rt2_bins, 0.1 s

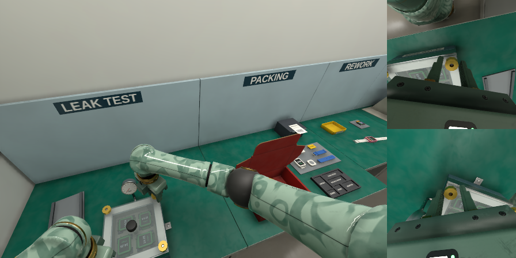R 469 8 97, 0 -1 -100, -83 -55 0, 36. L 302 179 97, 0 0 -100, 41 91 0, 36. Base. Camera 119 -27 678, 74 -25 -63, -32 -95 0

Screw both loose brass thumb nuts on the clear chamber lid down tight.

0 128 129 129 128 128 171 172 128 128 128 128 128 126 220 128 128 128
